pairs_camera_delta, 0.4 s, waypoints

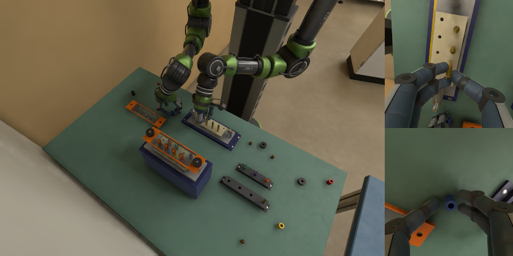R -96 -75 922, 12 52 85, 99 -14 -5, 25, tips 0 -22 145, 12 21 147, -12 20 146. L 54 -41 823, 12 50 86, -50 78 -38, 0, tips 0 9 145, 12 -9 147, -12 -3 145. Base. Camera 763, -2 -53 -85

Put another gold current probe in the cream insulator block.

R: thumb thumb_x=+0 thumb_y=+0 thumb_z=+0 index index_x=+0 index_y=+0 index_z=+0 middle middle_x=+0 middle_y=+0 middle_z=+0 | L: position x=+1 y=+6 z=+10 thumb thumb_x=+0 thumb_y=-4 thumb_z=-2 index index_x=+0 index_y=+7 index_z=-3 middle middle_x=+0 middle_y=+1 middle_z=+0 | base forward=+0 left=+0 turn_left=+0.0
